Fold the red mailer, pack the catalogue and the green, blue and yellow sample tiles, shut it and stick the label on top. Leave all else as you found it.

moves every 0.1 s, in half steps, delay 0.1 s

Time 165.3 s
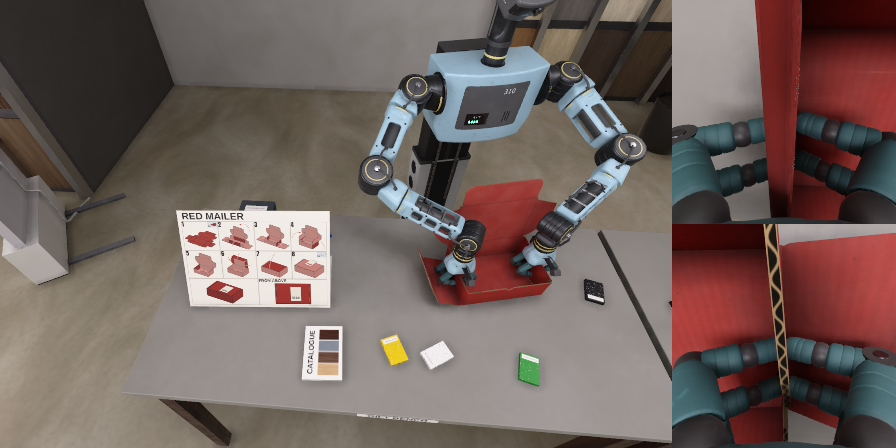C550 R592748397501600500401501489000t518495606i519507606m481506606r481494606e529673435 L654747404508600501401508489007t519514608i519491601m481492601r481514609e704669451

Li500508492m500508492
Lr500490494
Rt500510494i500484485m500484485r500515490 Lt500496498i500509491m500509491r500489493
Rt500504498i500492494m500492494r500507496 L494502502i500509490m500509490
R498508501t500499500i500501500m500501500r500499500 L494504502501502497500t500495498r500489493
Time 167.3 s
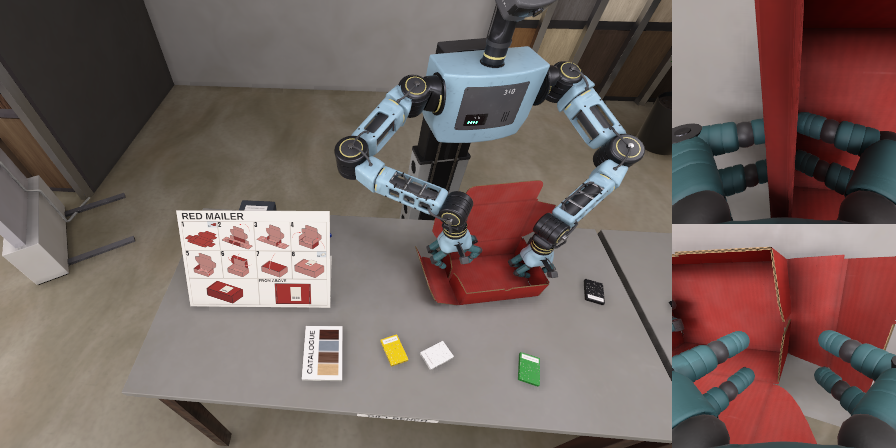C550 R584718396524597502403524490053t518465618i519535617m481535618r481465618e514661441 L653749404510599501401510490004t519514608i519494601m481494601r481514609e703668450

R368504489502500479500
R368516489502500479500 Li500510485
R378528489502500479500 Lt500496499
R408554493503500466500 Lm500510485r500489494
R444580497504500453500
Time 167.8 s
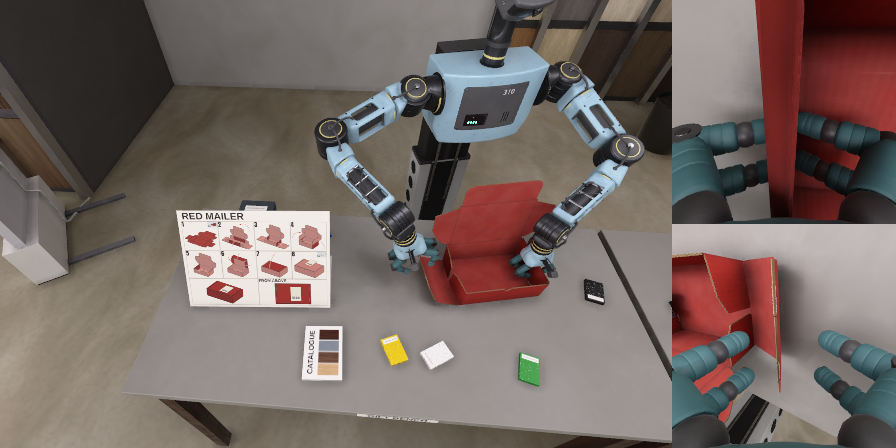C550 R558720393541591504409541491053t518465618i519535617m481535618r481465618e500657456 L653749404510599501401510490004t519514608i519494601m481494601r481514609e703668450

R484594501504500446500
R517590503504502449500e523550487 Li500510484r500489495
R545568505503502454500e528550481
R563542507503502454500 Lm500510484
R574518509503500452500
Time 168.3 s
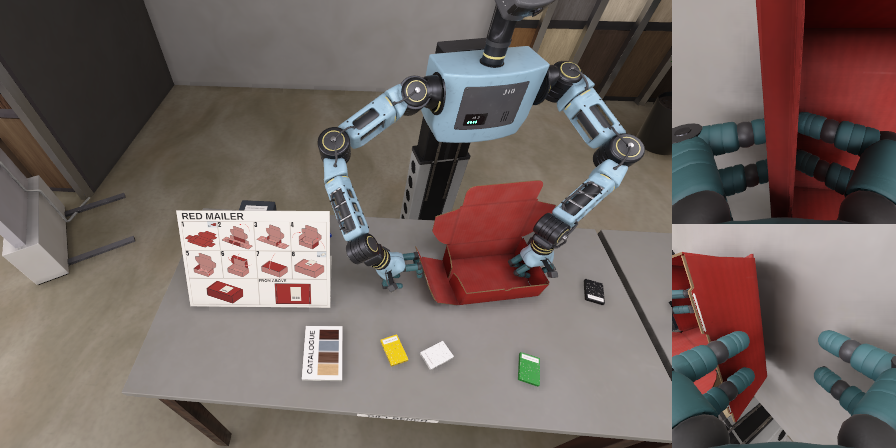C550 R558737393570571508430571493053t518465618i519535617m481535618r481465618e502664457 L654749404510599501401510490004t519514608i519494600m481494600r481514609e703668450

R579502509504500449500
R582490509505500451500 Li500510483
R583482508504500456500
R582474509501500470500
R579466509r500499500
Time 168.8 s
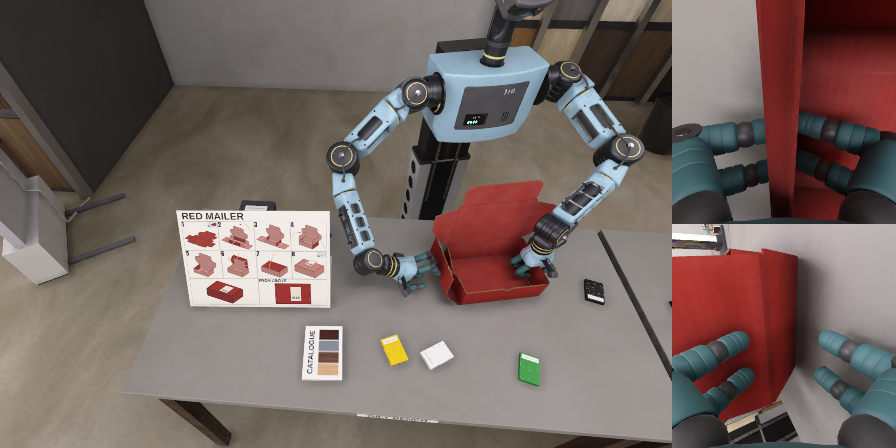C550 R575736395590542510458591496053t518465618i519535617m481535618r481465618e508675454 L654749404510599501401510490004t519514608i519494600m481494600r481514609e703668450

R577464510498502508500
R577470510498500528500 Lm500510483r500489496
R572484509496500544500
R563498507495500552500e505462465
R551510506494500555500e513464459
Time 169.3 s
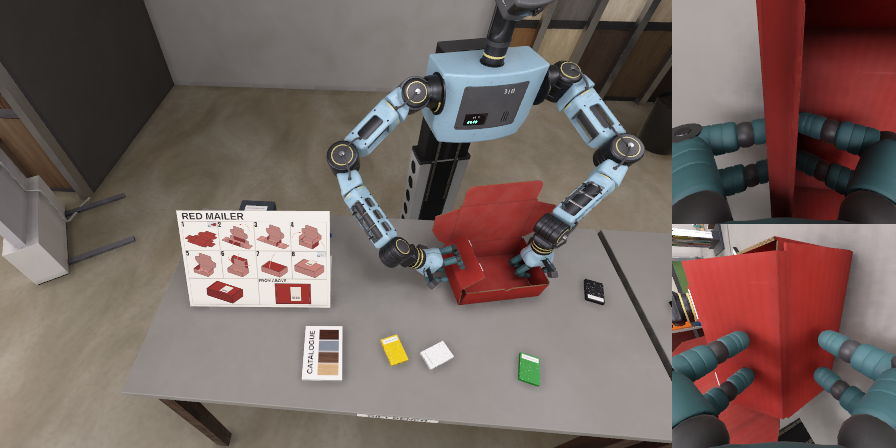C550 R590731396584553509447585495053t518465618i519535617m481535618r481465617e508673453 L654749404510599501401510490004t519514608i519494600m481494600r481514609e703668450

R539516504493500556500
R531518503494500558500
R523518501494500558500
R518518502495502559500t500499500
R516518501494502558500
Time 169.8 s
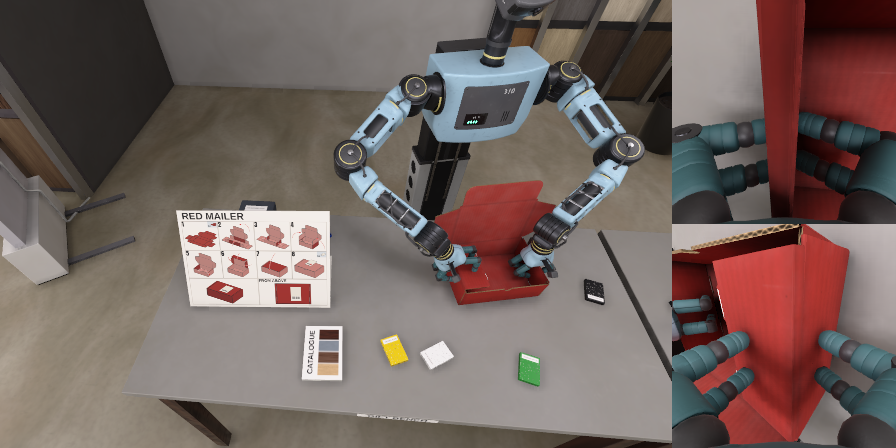C550 R597735397556583506418556492053t518465617i519535617m481535618r481465617e512666444 L654749404510599501401510490004t519514609i519494600m481494600r481514609e703668450

R513514501495502545500
R508508502497500527500
Ri500501501
Rm500499499
R504504502 Li500510482m500510482
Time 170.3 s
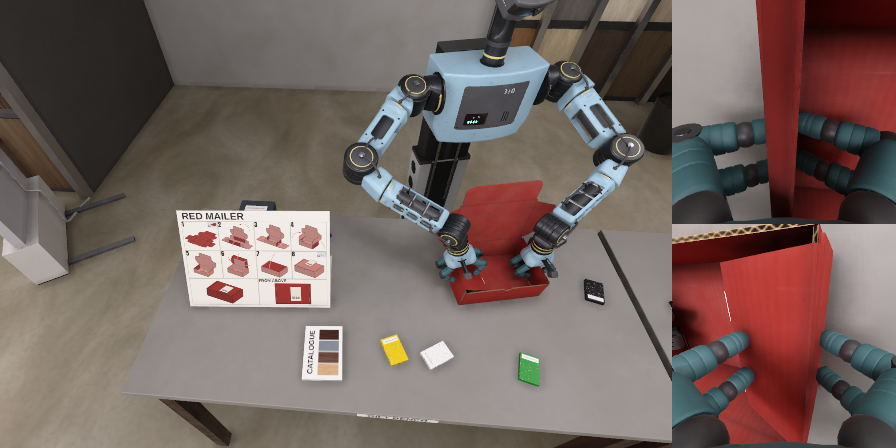C550 R598737397534594503407535491054t518465617i519535618m481536618r481465617e519664438 L654749404510599501401510490004t519514609i519494600m481494600r481514609e703668450

Rt501499501
R501508502501500504500t500504499i500493498m500493498r500507498
R492518503501500519500t500505499m500493499
R485528503498500533500r500506499
R485532503497498538500i500496500
